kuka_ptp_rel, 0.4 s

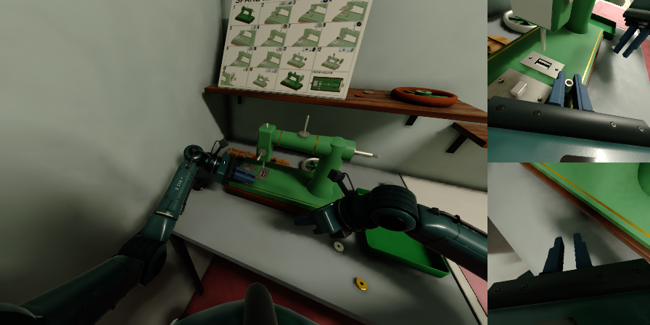R joints 36 58 -44 135 62 -68 -146, 393 -133 862, 38 49 -78, 55 -80 -23, 18. L joints 40 4 -10 71 -102 92 -68, 542 11 873, -4 -93 -37, -100 4 0, 13. Torso joints 310. Base. Head 4 36. Camera 116 6 1254, 80 6 -59, 7 -100 0

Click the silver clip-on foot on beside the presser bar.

L: PTP_REL {A1 0.82, A2 0.46, A3 0.28, A4 0.76, A5 0.33, A6 0.37, A7 1.51}
L: GRIP(0.4)
